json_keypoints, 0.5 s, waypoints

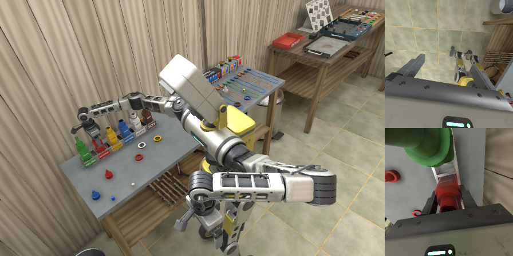R 444 -598 104, 0 -1 -100, 17 -98 1, 49. L 303 317 360, 0 0 -100, 0 -100 0, 110. Base. Camera 493 656 1095, -36 -67 -65, -83 54 -9
{"right": {"points": [443.7, -597.4, 224.0, 437.7, -563.9, 103.8, 449.7, -632.2, 104.2]}, "left": {"points": [302.6, 316.5, 480.1, 302.6, 251.5, 360.1, 302.6, 381.5, 360.1]}, "base": [0.0, 0.0, 0.000]}

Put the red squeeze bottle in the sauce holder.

{"right": {"points": [443.6, -597.5, 224.0, 436.0, -556.7, 104.1, 450.4, -637.9, 103.9]}, "left": {"points": [302.5, 316.6, 480.1, 302.5, 251.6, 360.1, 302.5, 381.6, 360.1]}, "base": [-0.1, 0.0, 0.000]}
